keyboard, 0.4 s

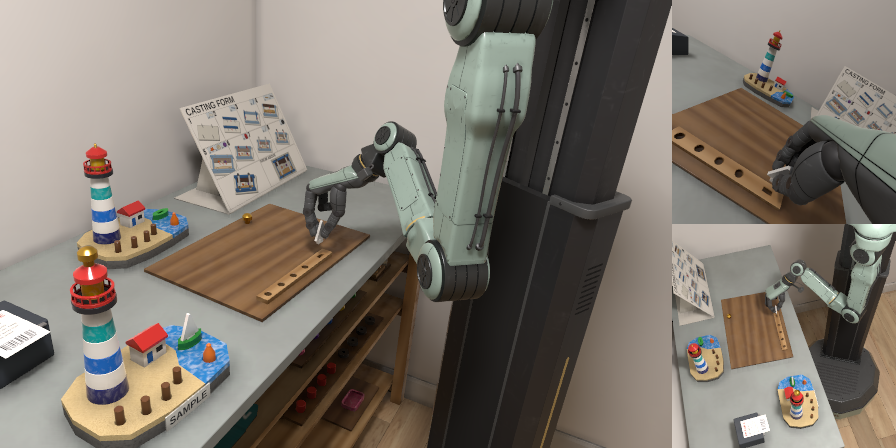R -2 548 1120, -12 99 -10, -87 -5 49, 2, tips 19 45 148, 31 66 150, 8 64 150, -13 50 70. Base. Camera 634, 3 43 90, 100 -6 0

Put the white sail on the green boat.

> a62 r21 w21 x2 ring 0 1 -2
